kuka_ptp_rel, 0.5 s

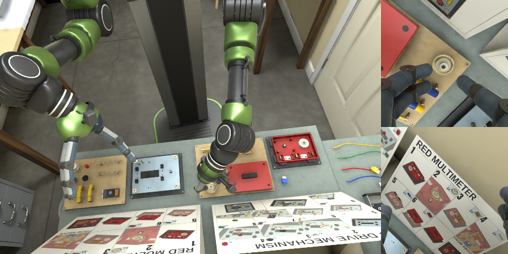R joints 14 -7 125 40 -105 28, 523 -215 357, 78 15 -61, 51 -72 48, 126, tips 0 -75 146, 12 74 147, -12 74 147. L joints -18 9 65 41 -49 114, 516 14 66, 3 -5 -100, 44 -90 6, 29, tips 0 23 145, 12 -23 147, -12 -23 147. Torso joints 843. Base. Camera 731 -19 845, -48 1 -88, 20 98 -10

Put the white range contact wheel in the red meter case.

R: PTP_REL {A1 -0.01, A2 0.04, A3 -0.06, A4 -0.01, A5 0.01, A6 0.00}
L: PTP_REL {A1 0.01, A2 2.87, A3 -9.62, A4 4.38, A5 4.94, A6 -6.34}
